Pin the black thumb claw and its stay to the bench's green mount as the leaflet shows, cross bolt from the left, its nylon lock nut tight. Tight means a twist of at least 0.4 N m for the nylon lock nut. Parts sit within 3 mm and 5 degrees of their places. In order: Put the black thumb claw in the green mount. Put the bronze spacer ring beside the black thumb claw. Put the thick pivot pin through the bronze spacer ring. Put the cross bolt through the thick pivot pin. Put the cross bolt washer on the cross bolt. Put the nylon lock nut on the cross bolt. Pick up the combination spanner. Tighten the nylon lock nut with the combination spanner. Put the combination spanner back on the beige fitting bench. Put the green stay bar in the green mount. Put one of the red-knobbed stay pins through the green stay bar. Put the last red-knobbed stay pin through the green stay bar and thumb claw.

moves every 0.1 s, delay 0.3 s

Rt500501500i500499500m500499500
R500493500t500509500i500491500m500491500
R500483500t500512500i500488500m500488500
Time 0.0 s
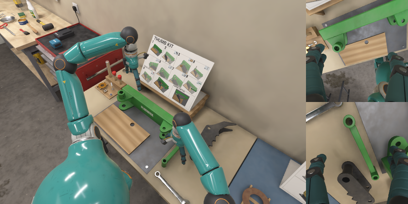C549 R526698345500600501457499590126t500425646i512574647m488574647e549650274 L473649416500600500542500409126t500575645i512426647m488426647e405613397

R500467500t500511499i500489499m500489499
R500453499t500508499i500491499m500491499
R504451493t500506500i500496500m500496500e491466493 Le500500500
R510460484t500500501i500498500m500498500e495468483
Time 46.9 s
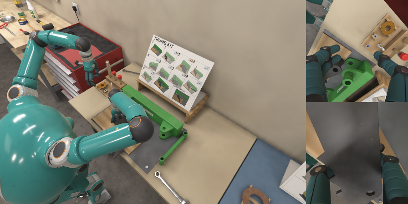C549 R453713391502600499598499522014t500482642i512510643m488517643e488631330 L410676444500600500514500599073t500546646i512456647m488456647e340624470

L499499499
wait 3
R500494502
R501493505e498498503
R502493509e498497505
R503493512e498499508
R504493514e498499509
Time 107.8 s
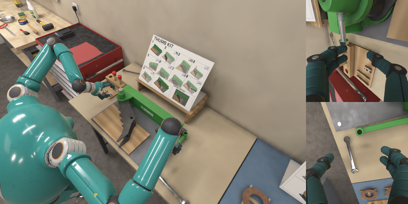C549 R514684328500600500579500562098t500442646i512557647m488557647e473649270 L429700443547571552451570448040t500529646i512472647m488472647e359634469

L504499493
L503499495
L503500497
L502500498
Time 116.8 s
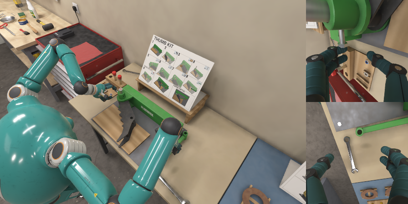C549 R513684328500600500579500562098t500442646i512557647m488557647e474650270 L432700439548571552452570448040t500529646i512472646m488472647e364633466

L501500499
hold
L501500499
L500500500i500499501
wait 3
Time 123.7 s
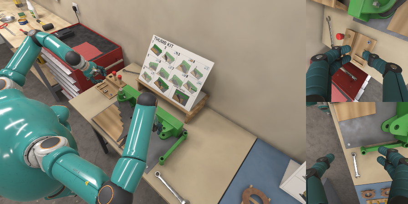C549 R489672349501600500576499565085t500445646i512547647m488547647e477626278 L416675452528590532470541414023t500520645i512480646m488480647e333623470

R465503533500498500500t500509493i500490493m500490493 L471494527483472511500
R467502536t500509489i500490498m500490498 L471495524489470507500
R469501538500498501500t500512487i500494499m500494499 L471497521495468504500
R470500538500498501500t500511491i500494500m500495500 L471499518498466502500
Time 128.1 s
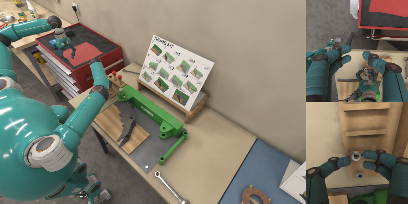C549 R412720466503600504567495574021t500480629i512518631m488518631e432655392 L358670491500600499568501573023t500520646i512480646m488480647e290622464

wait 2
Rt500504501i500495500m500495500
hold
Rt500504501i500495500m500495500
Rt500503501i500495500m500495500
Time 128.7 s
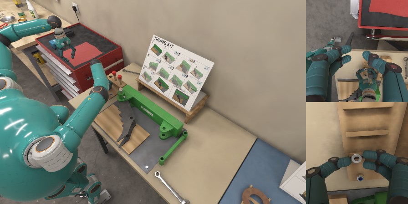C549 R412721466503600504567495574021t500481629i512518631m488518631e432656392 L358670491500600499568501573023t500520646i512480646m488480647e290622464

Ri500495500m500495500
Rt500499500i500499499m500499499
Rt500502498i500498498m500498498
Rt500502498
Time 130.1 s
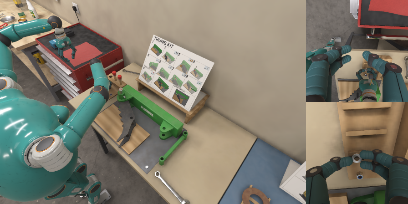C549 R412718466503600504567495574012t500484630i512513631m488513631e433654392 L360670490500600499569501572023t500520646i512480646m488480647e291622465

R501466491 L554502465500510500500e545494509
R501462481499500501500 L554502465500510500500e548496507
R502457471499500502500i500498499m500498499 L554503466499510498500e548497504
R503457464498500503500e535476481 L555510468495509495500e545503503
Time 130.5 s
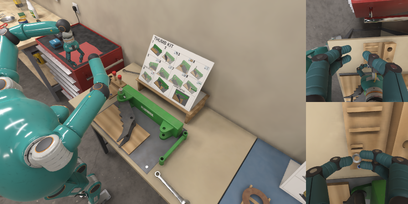C549 R412707464503600504567495574012t500483630i512513631m488513631e436648392 L380671477499600499578501562023t500520646i512480646m488480647e307620469

R505458461499500504500t500504498 L555514472492508492500
R514464459502500506500i500497499 L555517476491507488500
R524474457505500510500i500497498m500497498 L555520478489506487500
R528474454513497515500 L557528483489505487500
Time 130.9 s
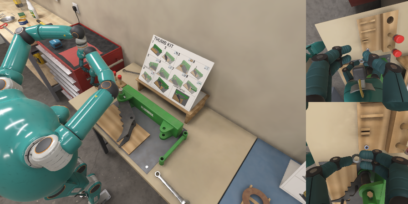C549 R414687449500600504567498574012t500483630i512512631m488512631e451638383 L405674463505600493586499551023t500520646i512480646m488480647e327621470

R530475453522494517500 L557533486488504487500m500503500
R543489453521497515500e556521412 L547523482490504490500
R543492455519498517500 L535517485493503492500
R539496463519498519500 L523514488
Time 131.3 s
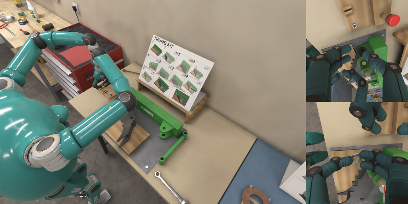C549 R427678431480597516568503573012t500483630i512512631m488512631e476642360 L429683453524595478589488544023t500520646i512480646m488480647e341631471

R535503472520497519500 L514513490498500498500
R529510486522497520500 L510512491
R524517498524496521500 L508512492500500500500m500499500
R521521505525496521500 L507509495
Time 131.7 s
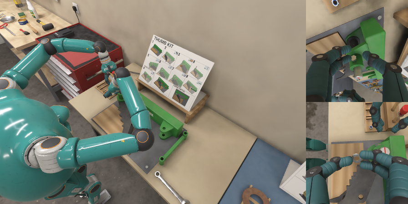C549 R444676415455579541566499575012t500483630i512512631m488512631e489654323 L441689447530591471589484543023t500520646i512480646m488481647e349637470

R520523508527497520500 L505505497
R519523509527498520500 L502503498
R517522509526498519500
R512521509522499515500 L500500500
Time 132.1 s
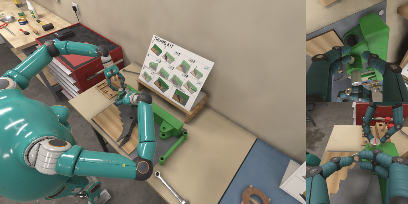C549 R453683416432542561563490577012t500483630i512512631m488512631e485678308 L444693444530591471589484543023t500520646i512480646m488480647e352639469

R507518510516500511500
R501514511509500506500t500503498i500498499m500498499
R496510511504500502500
R496506509
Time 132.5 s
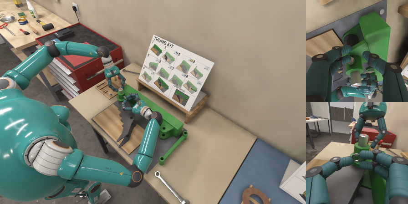C549 R459691420426503567565481573012t500483630i512512631m488512631e474700312 L444693444530591471589484543023t500520646i512480646m488480647e352639468

R497505506
R498502503
hold
hold
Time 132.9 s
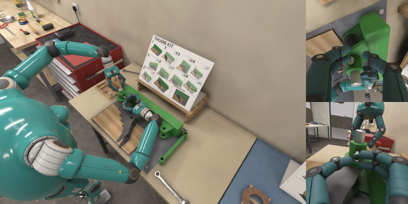C549 R458694424426499567566479573012t500483630i512512631m488512631e472703316 L444693444530591471589484543023t500520646i512480646m488480647e352639468

hold
L501501499
L501502498
L502502497
L502502497500499499500
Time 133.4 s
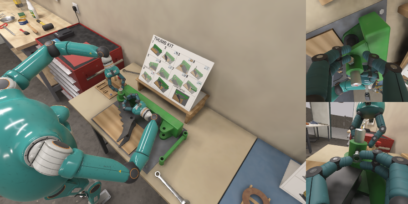C549 R457694424426500567566479573012t500483630i512512631m488512631e472703316 L444693444530591471589484543023t500520646i512480646m488480647e353639468

hold
hold
hold
R499500502500500499500
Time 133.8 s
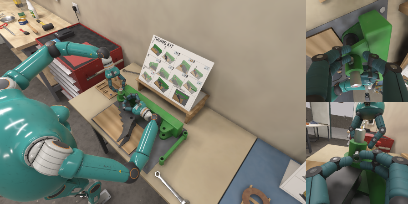C549 R457694424426500567566479573012t500483630i512512631m488512631e472703316 L445694443531591471588484544023t500520646i512480646m488480647e353639468

R498500503501500498500
R498500503
hold
hold
hold
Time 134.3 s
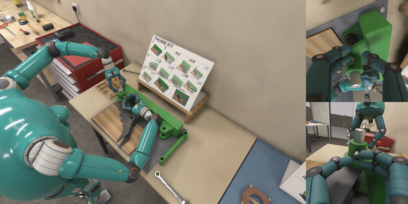C549 R457694425426500567565478572012t500483630i512512631m488512631e472703317 L445694443531591471588484544023t500520646i512480646m488480647e353639468

R499500500
R499500500500501500500e502498497
R499500500
R499500500
R498500501
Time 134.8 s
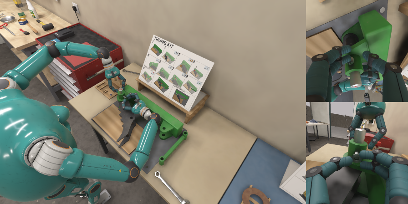C549 R457694425426500567566478572012t500483630i512512631m488512631e472702317 L445694443531591471588484544023t500520646i512480646m488480647e353639468

hold
hold
R500500501
R499500501
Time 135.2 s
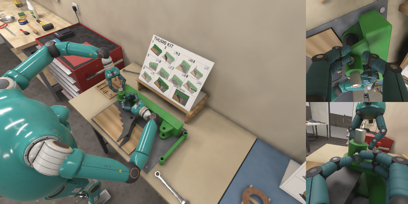C549 R456694425426500568566478572012t500483630i512512631m488512631e472702316 L445694443531591471588484544023t500520646i512480646m488480647e353639468

R498500501
hold
R499500501
hold
hold
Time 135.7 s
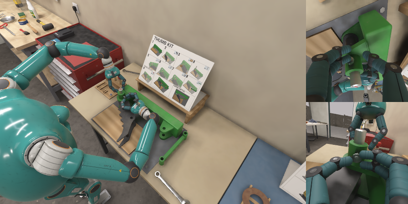C549 R455694426426500568566478572012t500483630i512512631m488512631e472702317 L445694443531591471588484544023t500520646i512480646m488480647e353639468

hold
R499500501
R498500502
R497500503
R497500503
R498500502
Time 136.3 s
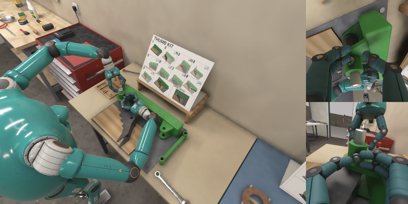C549 R455694426426500568566478572012t500483630i512512631m488512631e472703317 L445694443531591471588484544023t500520646i512480646m488480647e353639468

hold
hold
Ri500499500m500499500
Rt500501499
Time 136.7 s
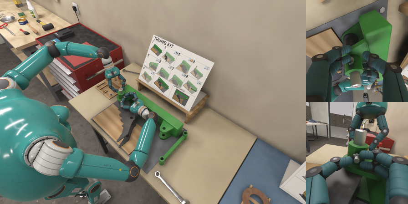C549 R454694427426500568566478572012t500483630i512513631m488512631e472703318 L445694443531591471588484544023t500520646i512480646m488480647e353639468

Rt500499500i500501500m500501500
Rt500497500i500502499m500502499
Rt500496500i500504499m500504499
Rt500494500i500508500m500508500
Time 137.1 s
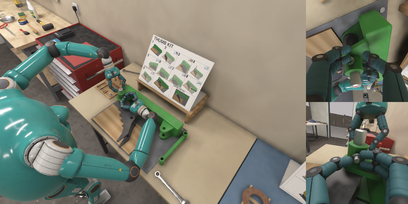C549 R454694427426500568566478572013t500483629i512513631m488513631e472703318 L445694443531591471588484544023t500520646i512480646m488480647e353639468

Rt500496500
Rt500498500
hold
hold
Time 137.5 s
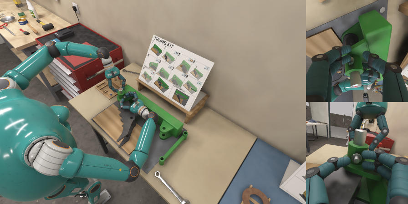C549 R454694427426500568566478572025t500478630i512519631m488519631e472703318 L445694443531591471588484544023t500520646i512480646m488480647e353639468

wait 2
R503499496t500501500 L497496503
R506497492t500504499i500498499m500498499 L493492506
R508493486496500497500t500503500i500497500m500498500 L486486511501500501500
R507489482491500494500t500502499i500498499m500498499 L479482515502500502500
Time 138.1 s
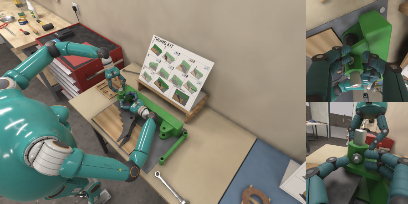C549 R455694427426500568566478572027t500477630i512521631m488521631e472703317 L445694444531591471588484544023t500520646i512480646m488480647e352639469

R500482482484501490500t500502499i500498499m500498499 L471479518503499504500e477481504
R491477484477501485500t500499500i500499500m500499500 L462481519505497507500
R486472485474502482500t500501500i500498500m500498500 L455481520508496510500
R484474486472503481500t500499501i500501501m500501501 L451483521509496512500
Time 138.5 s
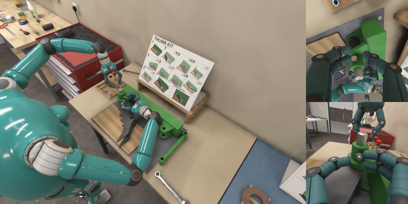C549 R457690420428516567565482574021t500481629i512519630m488519630e478694310 L436686450528592474589485544023t500520646i512480646m488480647e345634470

R482475488472504480500t500500501i500501501m500500501 L450482521509495513500
R480477494473505479500 L449482521509495513500
R473486509474504479500 L449484522509495511500
R466494525476503479500 L450486525508494509500
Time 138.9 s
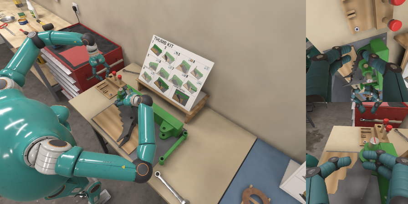C549 R450679413442561554565494576021t500480629i512518631m488519631e488664310 L414678459514598487587494549023t500520646i512480646m488480647e331624471

R460501537477502478500 L450491528505492507500
R456506545478501477500 L450494530503491504500e457497496
R456509547480501478500 L450497532501491502500e456499494
R461512543483501481500 L451498532500491501500e458501492
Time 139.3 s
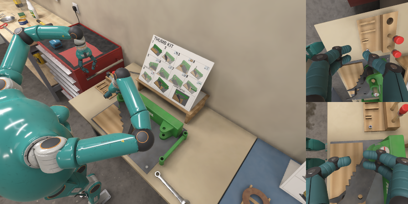C549 R437677421469591528567500574021t500480630i512519631m488518631e485646341 L392672470501600499582499557023t500520646i512480646m488480647e316620470

R474519538488501486500 L451498532500491500500
R488527533493500492500 L453498530500491500500
R499535528497500497500 L464499523500493501500
R505537526e484517514 L477499516500495501500
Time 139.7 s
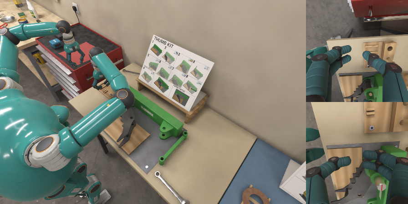C549 R421683440497600503569500573021t500480630i512519631m488518631e462637376 L369671484500600500574500568023t500520646i512480646m488480647e297621466

R507539525e486518511 L489499508
R507536523
R505529518
R503519512
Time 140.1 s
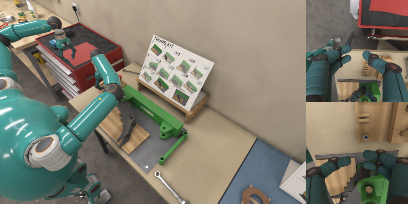C549 R422699452500600499569500573021t500480630i512519631m488518631e452644384 L358671491500600499568500573023t500520646i512480646m488480647e289622464

R502509506
R501503502
hold
hold
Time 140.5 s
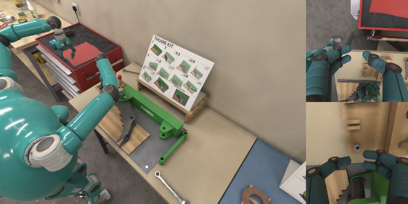C549 R424708458500600500569500573021t500480630i512519631m488518631e447649387 L358671491500600500568500573023t500520646i512480646m488480647e289622464

R500505500500501500500
R500511500500502500500
R500519500500503500500
R500524500500504500500
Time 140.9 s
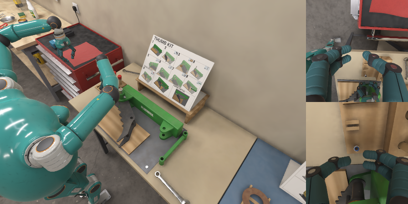C549 R424709458500600500569500572021t500480630i512519631m488518631e447649387 L358670491500600500568500573023t500520646i512480646m488480647e289622464

R500522500
R500517500501502500500
R499513500 L500500500
R500511499500500500500
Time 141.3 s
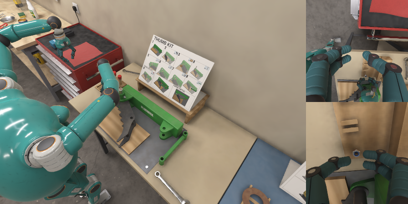C549 R424718458500600500572500569021t500480630i512519631m488518631e447655387 L358671491500600500568500573023t500520646i512480646m488480647e289622464

R500507500
R500504500
R500502500
hold
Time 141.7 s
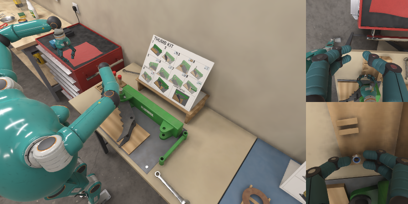C549 R424723458500600500573500568021t500480630i512519631m488518631e446657387 L358671491500600500568500573023t500520646i512480646m488480647e289622464

hold
Rt500504500i500495500m500495500
Rt500505500
Rt500505500i500495500m500495500
Rt500504500i500495500m500495500
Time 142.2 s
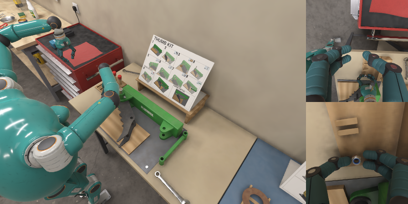C549 R424723458500600500573500569019t500481630i512518631m488517631e446658387 L358671491500600500568500573023t500520646i512480646m488480647e289622464

Ri500495500m500495500
Rt500498500i500495500m500500499
Ri500494499m500501499
Rt500498499i500494499
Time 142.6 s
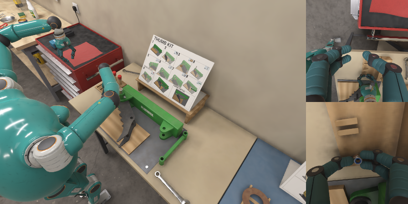C549 R424723458500600500573500569010t500486630i512512631m488512631e446658387 L358671491500600500568500573023t500520646i512480646m488480647e289622464

Ri500494499
Rt500503499i500499499m500498500
Rt500506498i500498498m500496499
Rt500508496i500497497m500495497
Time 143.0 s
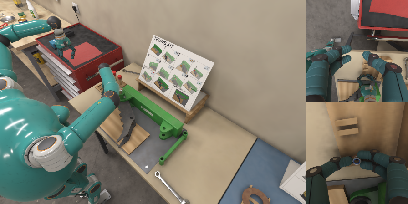C549 R424723458500600500573500569011t500483630i512507631m488513630e446658387 L358671491500600500568500573023t500520646i512480646m488480647e289622464

Rt500505498i500497498m500496498
hold
hold
R500499500
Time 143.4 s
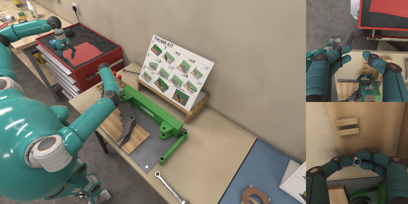C549 R424723458500600500573500569008t500485629i512507630m488513631e446658387 L358671491500600500568500573023t500520646i512480646m488480647e289622464

R500497500
R500493500 L504500498
R500490500 L510500494500502500500
R500484500 L524501484500505500500
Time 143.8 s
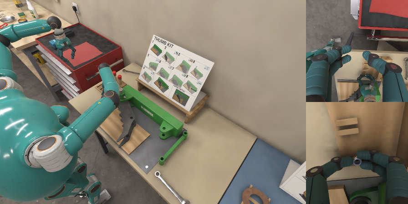C549 R424723458500600500573500569008t500485629i512507630m488513631e447657387 L358671491500600500568500573023t500520646i512480646m488480647e289622464

R500478500e502484500 L538502475500507500500
R498470498 L548502468500509500500
R495464494500499500500 L552501466500510500500e543494509
R490457487500498500500 L555502464500511499500e549494507
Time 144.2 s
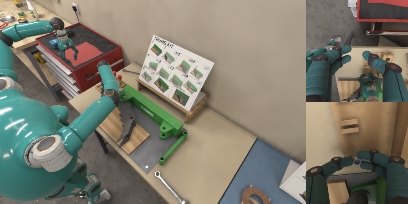C549 R423716458500600500573500569008t500485629i512507630m488513631e447653387 L368671485500600500573500569023t500520646i512480646m488480647e296621466

R486454481500497501500 L554504465498510498500e549496504
R484452477500496502500m500495497 L554509467494508497500
R488454473501496502500t500505498m500494497 L554513469490507494500
R502464468505497506500i500496498 L554517470486506492500
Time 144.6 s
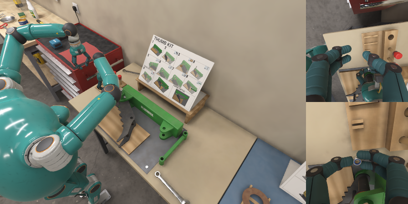C549 R419698452500600501571500571008t500485629i512507630m488513631e451643384 L391672469500600499583501556023t500520646i512480646m488480647e317619470

R518473463509498510500m500494496 L553519472484504491500
R529480458513498514500i500496497 L555522472484503490500
R540488456515500516500 L552521473485504491500
R545491454515500517500t500505498e549522415 L543519477487503492500
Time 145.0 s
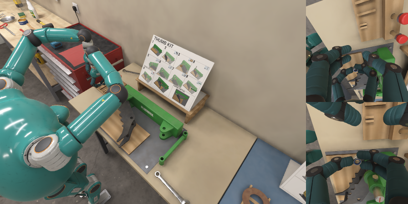C549 R420681438491599509568500574008t500485629i512507630m488513631e466638372 L415679456510597479587501549023t500520646i512480646m488480647e335626471

R544492456516499517500e537522412 L533516481491502494500
R539497464518498518500e523527417 L521513486496501497500e516509496
R535504474519497518500 L513513489498500499500
R529510488523495518500 L510510491
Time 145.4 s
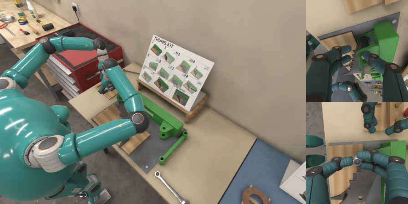C549 R438676420468589532567498574008t500485629i512507630m488512630e487646337 L435687445519590461590500544023t500520646i512480646m488480647e349636469

R523518499526494518500 L509512492
R520521505528495518500 L507509495
R519521506529496517500 L505506496
R519523507530497517500i500497498
